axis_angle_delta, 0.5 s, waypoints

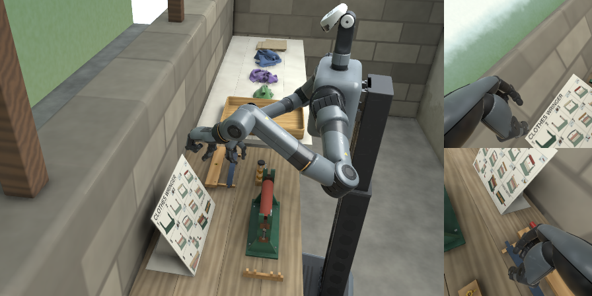R 431 -43 139, -34 -4 -94, 73 62 -29, 26, tips 17 27 123, 26 69 124, 6 70 124, -13 40 66. L 445 499 502, 27 -7 -96, -93 23 -27, 18, tips 17 -22 123, 26 -70 125, 6 -43 74, -13 -40 67. Base. Camera 68 1548 1225, 23 -81 -53, -96 -29 2

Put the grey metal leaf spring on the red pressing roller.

right position: 5.6 -8.7 -4.3; rotation: -0.41 0.08 -0.91 30.9; gripper: 2.8; thumb: 0.0 -0.3 0.1; index: 0.0 0.0 0.1; middle: 0.0 0.0 0.1; ring: 0.0 0.0 0.1
left position: 0.0 0.0 0.0; gripper: 1.9; thumb: 0.0 0.0 0.0; index: 0.0 0.0 0.0; middle: 0.0 0.0 -0.1; ring: 0.0 0.0 0.0
base: 0.0 0.0 0.0
